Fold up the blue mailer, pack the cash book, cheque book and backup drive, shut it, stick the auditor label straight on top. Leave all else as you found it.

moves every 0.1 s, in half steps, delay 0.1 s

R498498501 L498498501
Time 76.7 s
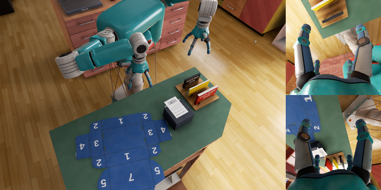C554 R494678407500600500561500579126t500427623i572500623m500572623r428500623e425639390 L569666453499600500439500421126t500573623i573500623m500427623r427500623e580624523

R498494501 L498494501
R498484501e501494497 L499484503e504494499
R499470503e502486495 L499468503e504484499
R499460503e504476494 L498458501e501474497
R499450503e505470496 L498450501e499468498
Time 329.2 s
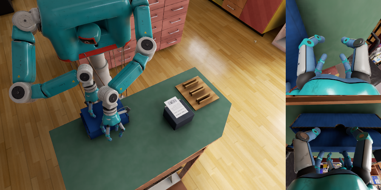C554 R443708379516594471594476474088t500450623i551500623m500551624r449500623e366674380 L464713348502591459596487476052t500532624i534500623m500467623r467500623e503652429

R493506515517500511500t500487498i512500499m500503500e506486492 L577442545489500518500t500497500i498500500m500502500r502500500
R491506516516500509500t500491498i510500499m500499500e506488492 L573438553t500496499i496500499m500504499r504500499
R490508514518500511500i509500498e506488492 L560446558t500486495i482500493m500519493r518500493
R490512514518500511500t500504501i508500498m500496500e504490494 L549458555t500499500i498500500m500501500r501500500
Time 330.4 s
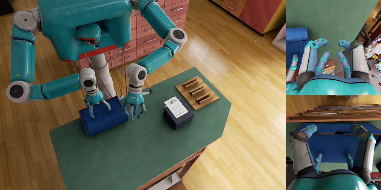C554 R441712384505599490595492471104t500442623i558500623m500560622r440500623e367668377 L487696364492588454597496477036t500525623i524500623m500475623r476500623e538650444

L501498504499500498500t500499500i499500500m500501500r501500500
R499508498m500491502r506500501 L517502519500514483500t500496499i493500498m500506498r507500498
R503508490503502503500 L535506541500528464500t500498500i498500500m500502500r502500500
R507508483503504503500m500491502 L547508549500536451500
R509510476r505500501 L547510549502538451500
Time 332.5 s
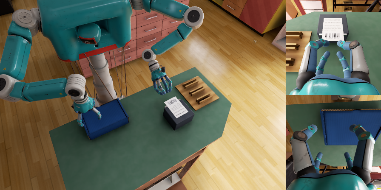C554 R435694364500600499595500469101t500442623i558500624m500557623r443500623e363652369 L530706407543553426457440432032t500523623i523500623m500478623r477500623e561634468

L500500500
L517516488492502496500
L533532474485506493500
L535528467485506493500
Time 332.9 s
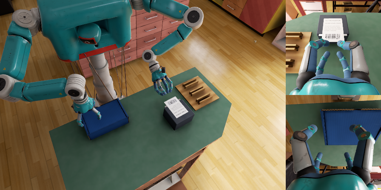C554 R435694364500600499595500469101t500442623i558500624m500557623r443500623e363652369 L531707406543551425456439434032t500523623i523500623m500478623r477500623e561635468

L527514467489502493500
L514504474
L509500482
L505498490
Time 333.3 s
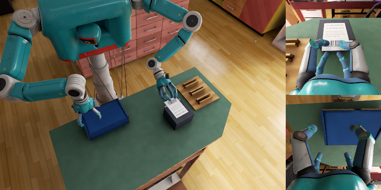C554 R435695364500600499595500469101t500442623i558500624m500557623r443500623e363652369 L537712399543543421452436440032t500523623i523500623m500478623r477500623e561639467

L501498497
hold
hold
Rt500509500i494500500m500493500r508500500 Lt500495500i495500500m500505500r505500500
Rt500513500i489500500m500489500r512500500
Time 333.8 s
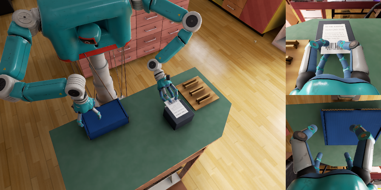C554 R435695364500600499595500469101t500442623i558500624m500557623r443500623e363652369 L538712398543543421452436440032t500523623i523500623m500478623r477500623e560639467

Ri489500500m500489500r512500500 Lt500495500i495500500m500505500r505500500
Rt500506500i489500500m500489500r512500500 Lt500495500i495500500m500506500r505500500
Rt500503500i489500500m500488500r512500500 Lt500495500i495500500m500505500r505500500
Rt500503500i488500500m500488500r512500500 Lt500495500i494500500m500506500r505500500
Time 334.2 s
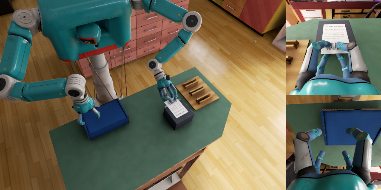C554 R435695364500600499595500469077t500455623i546500624m500546623r456500623e363652369 L538712398543543421452436440020t500516623i517500623m500483623r483500623e560639467

Rt500506500i488500500m500488500r512500500 Lt500495500i494500500m500506500r506500500
Rt500511500i488500500m500487500r512500500 Lt500495500i494500500m500506500r506500500
Rt500512500i489500500m500492500r505500500 Lt500500499i499500500m500506500r506500500
Rt500512500i494500500m500494500r505500500 Lt500501499i500500499m500506499r506500499
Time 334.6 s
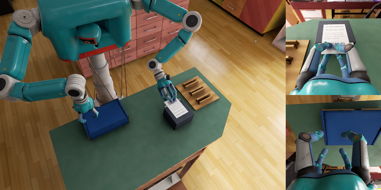C554 R435694364500600499595500469056t500462623i533500624m500531624r470500623e363652369 L538712398543543421452436440008t500511624i512500624m500490624r489500624e560639467

Rt500501500i497500499m500496499r503500499 Lm500506499r506500499
Rt500505499i490500497m500489497r512500497 Lt500496499i493500497m500506497r505500497
Rt500503500i498500500m500499500r501500500 Lt500491496i485500493m500513492r512500492
Rt500507498i493500498m500494498r506500498 Lt500487493i478500488m500519487r518500487
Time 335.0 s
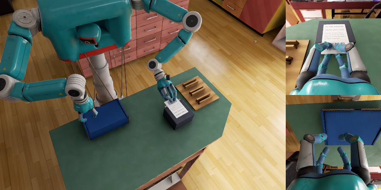C554 R435695364500600499595500469040t500470623i525500623m500524623r476500622e363652369 L538712398543543421452436440005t500511623i513500624m500493624r492500624e560639467

Rt500501500i503500501m500503501r497500501 Lt500487493i478500487m500520486r519500487
Rt500501501m500503501r497500501
Rt500500501
hold
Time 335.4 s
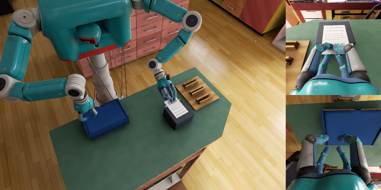C554 R435694364500600499595500469034t500475623i523500623m500523623r477500622e363652369 L538711397544542420452436440000t500508622i510500623m500494623r493500623e560639467

hold
L499494503
L499484503
L500476500
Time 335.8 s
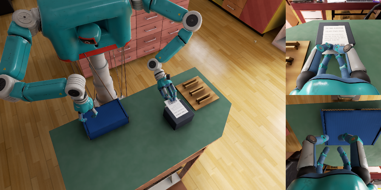C554 R435695364500600499595500469036t500475623i525500623m500524623r475500623e363652369 L538710397543542420452436440000t500507621i508500623m500494623r494500623e561639467

L500470500
R499496503 L500464500t500492495i485500491m500516489r516500490
L500462500t500494496i487500492m500514490r514500491e502470499
L499456503i488500492m500513491r513500492
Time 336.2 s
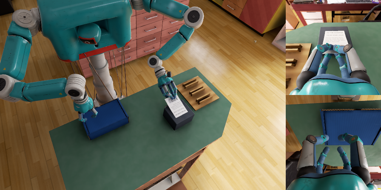C554 R435694364500600499595500469036t500475623i525500623m500524623r475500623e363652369 L538705397543543421452436440000t500507621i507500622m500494623r494500622e562635468

L495454510i488500493
L490450520
L480450522498504501500
L449468505500524500500t500494497m500514492
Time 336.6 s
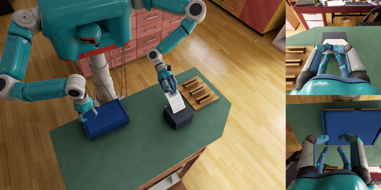C554 R435694364500600499595500469036t500475623i525500623m500524623r475500623e363652369 L537695399543543420452436440000t500507621i507500622m500494623r494500622e563627470

L416486485499548498500
L401496477499558498500
L400496473500560500500
L400494473500562500500
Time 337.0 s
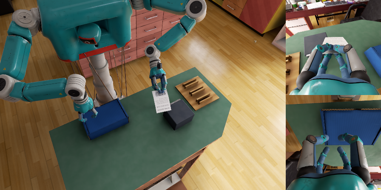C554 R435694364500600499595500469036t500475623i525500623m500524623r475500623e363652369 L519692396514542410434436460000t500507622i507500622m500494623r494500622e563624469

L400494473500562500500t500493496i487500492m500515491r514500492e487484475
L400496473500560500500t500492495i485500491m500517489r516500490
L402500473500560500500t500493496i487500492m500515491r514500492
L401502471500560500500t500494497i488500493m500514492r513500492
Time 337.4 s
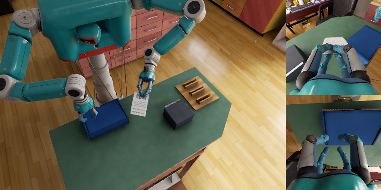C554 R435695364500600499595500469036t500475623i525500623m500524623r475500623e363652369 L496692390473542413423436493000t500507621i507500622m500494623r494500623e560622464

L401504471500560500500t500493496i486500492m500516490r515500491
L397506472500562500500t500494496i488500493m500514491r513500492
L397506472502562499500t500493496i486500492m500516490r515500491
L400506473502560499500t500492495i484500490m500517488r517500489
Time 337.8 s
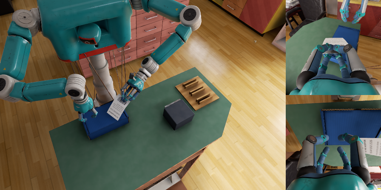C554 R435694364500600499595500469036t500475623i525500623m500524623r475500623e363652369 L473693384437542434428436528000t500507621i507500622m500494623r494500623e555627456

L409506474502554499500t500490494i483500488m500519487r518500488
L444504485500534500500t500494497i488500493m500514492r513500492
L480498496
L497496503500502500500
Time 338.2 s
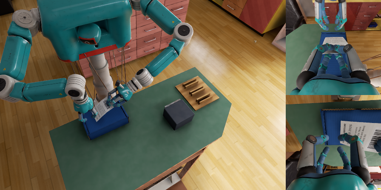C554 R435695364500600499595500469036t500475623i525500623m500524623r475500623e363652369 L457694379420542457440436548000t500507622i507500622m500494623r494500622e548647451

hold
L497500503
L493518498500502500500
R501498504 L490536495
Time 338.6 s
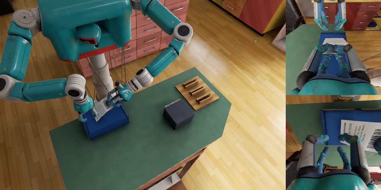C554 R435694364500600499595500469036t500475623i525500623m500524623r475500623e363652369 L457695379420542458441436549000t500507622i507500622m500494623r494500622e547647451

R511506509 L495538498502502495500
R524516513 L505530502504500488500
R531526517 L511528507509500482500
R532534521500498500500 L511528507512500479500
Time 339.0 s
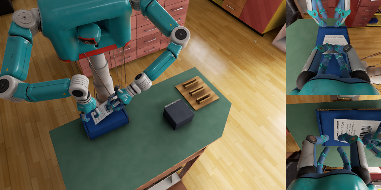C554 R438697366500600499595500469036t500475623i525500623m500524623r475500623e365653370 L457703379422548460437438548000t500507622i507500622m500494623r494500622e545651450

R527542518 L506526506512500479500
R519546512 L504522505509500482500
R511544507 L503512503505500490500
R504540505
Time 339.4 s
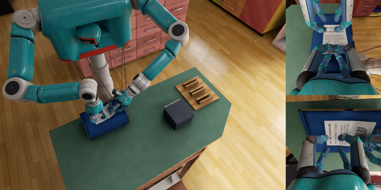C554 R444707368500600499595500470036t500475623i525500623m500524623r475500623e371658372 L459709380429561464430444543000t500507622i507500622m500494623r494500622e541640444

R501532504 L501498502
R499526503 Lt500493496i486500491m500516490r515500491
R497526503 Lt500491494i484500489m500518488r517500489
L503498501500500500500t500490494i482500488m500519487r518500488
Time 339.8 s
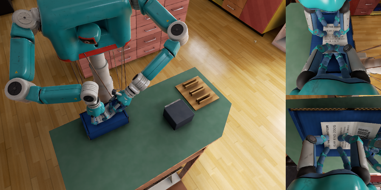C554 R444711368501600498595499470034t500475623i524500622m500523622r476500622e371661373 L458710380430562464429444543000t500507622i507500622m500494623r494500623e541640443

hold
Rt500504499i495500499m500496499r505500499
Rt500508497i490500497m500491497r510500497 Lt500493496i487500492m500515491r514500492
Ri490500497m500490497r511500497 L502496499t500498498i495500497m500505497r505500497
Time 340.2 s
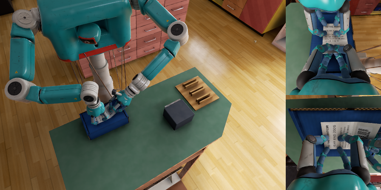C554 R444711368501600498595499470032t500476622i522500622m500522621r477500622e371661373 L458710380430562464429444543000t500507621i507500622m500494623r494500623e541640443

Rr507500498 L502494499t500501500i501500500m500499500r499500500
Rm500498500r502500500 L502490499t500502500i502500500m500498500r498500500
Rt500503501i501500501m500501501r498500501 L502490499t500503500i503500500m500497500r497500500
Rt500501502i503500502m500504502r496500502 L500490500t500504500i504500500m500497499r496500499
